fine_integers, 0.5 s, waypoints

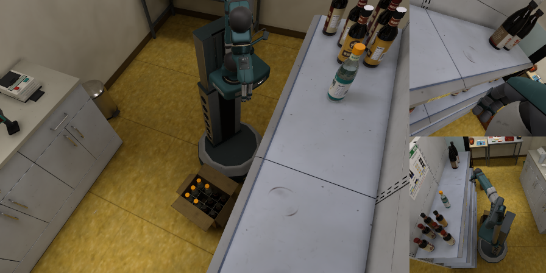R 407 -198 1393, -5 3 -100, 85 -53 -6, 54, tips 15 12 124, 21 81 125, 4 81 125. Base. Camera 900 -599 2104, -49 21 -85, 53 84 -10
40669,-19837,139322,-27044,-15006,417,5421,1543,1189,12438,2107,8112,12523,363,8107,12501,0,0,0

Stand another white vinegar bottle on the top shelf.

40684,-19879,127243,-27049,-14997,429,5425,1550,1198,12440,2110,8116,12521,365,8112,12497,0,-1,1
